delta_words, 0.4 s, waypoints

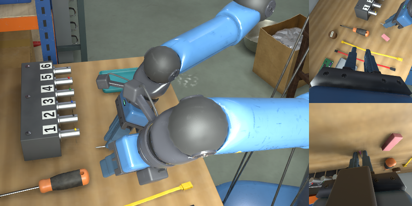R -70 693 731, -46 88 -9, 20 0 -98, 14. L -43 536 506, -50 77 41, 82 26 51, 24. Camera 710, 2 62 78, 100 -4 0

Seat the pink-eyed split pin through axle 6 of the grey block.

R down 1 tipaway 0 close 14 L down 1 tipnear 1 cw 1
